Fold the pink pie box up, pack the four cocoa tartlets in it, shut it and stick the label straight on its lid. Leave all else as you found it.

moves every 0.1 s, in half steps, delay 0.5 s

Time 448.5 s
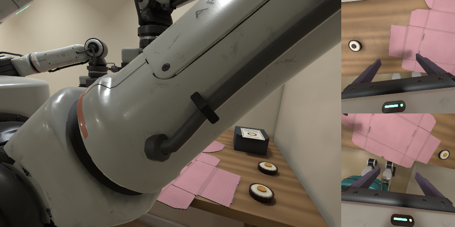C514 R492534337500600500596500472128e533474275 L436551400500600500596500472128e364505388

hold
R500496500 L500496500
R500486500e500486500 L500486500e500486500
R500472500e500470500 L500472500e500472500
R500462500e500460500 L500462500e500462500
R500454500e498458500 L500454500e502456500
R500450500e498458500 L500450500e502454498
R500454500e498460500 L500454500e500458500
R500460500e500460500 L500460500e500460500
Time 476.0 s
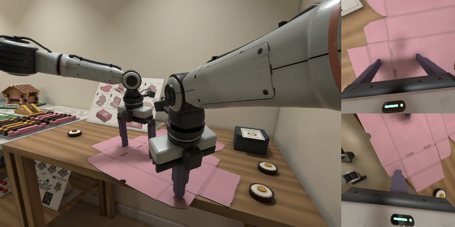C514 R509572338501595530591487539000e531490248 L471575396506599509585500447128e397495367

R475498555493530509500
R463506547487526508500
R453512532485522505500
R450514519485520505500
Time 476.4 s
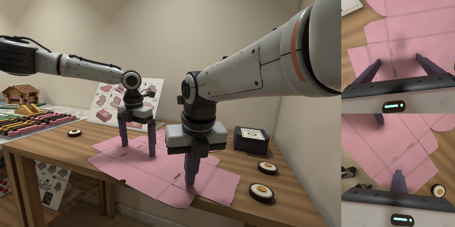C514 R515571349501595530599495513000e529490256 L471575396506599509585500447128e397495367

R455516508489520504500
R461516498490522504500
R473512495493528505500e491496518
R483510495493532505500e494496511
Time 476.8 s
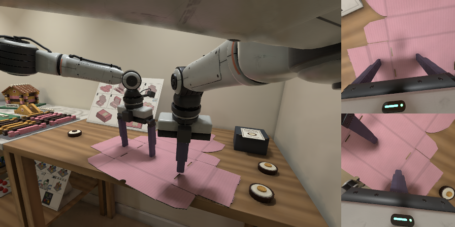C514 R508570359500597523600502491000e525490270 L471575396506599509585500447128e397495367

R491506497495534505500e495500507
R500504502499532504500e498502502
R503502504501520504500
hold
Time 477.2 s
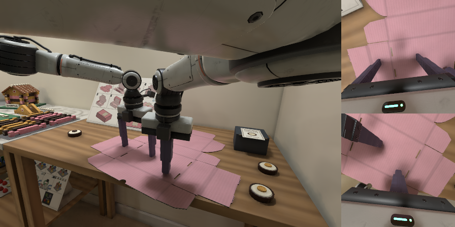C514 R498573360501599515596503474000e520491280 L471575396506599509585500447128e397495367

hold
hold
hold
R503506504
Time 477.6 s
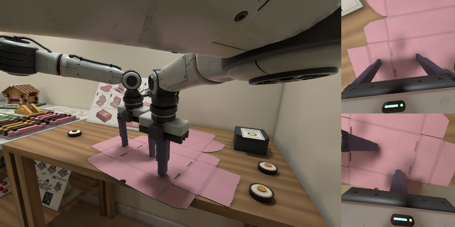C514 R496573359501599513587506451000e519490282 L471575396506599509585500447128e397495367

R505506505
R505506505
hold
R501504504
hold
R501500504500498500500
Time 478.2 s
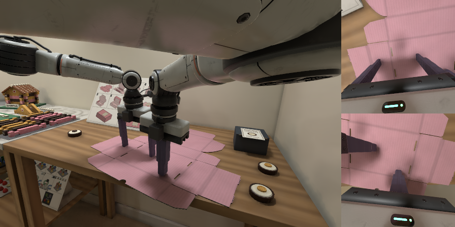C514 R497574359500599513586506450000e519491281 L471575396506599509585500447128e397495367

R502490502499486494500
R502478502498474490514
R500476502500468488506
R498480500500466488518
R495484497500466488500e500478498
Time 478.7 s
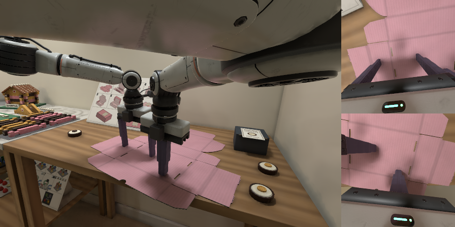C514 R497574360500599513587506450000e519491282 L471575396506599509585500447128e397495367

R493488495500466488520
R490492491500466488500
R488496490498466486515
R486498490500466486500
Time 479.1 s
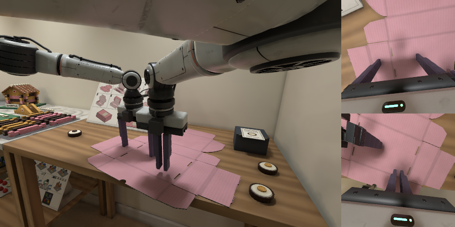C514 R496568359506599514596498472014e519488282 L471575396506599509585500447128e397495367

R484498489500464488516
R486498488500464488500
R486500488498466488515
R486500488498466488500e500486498
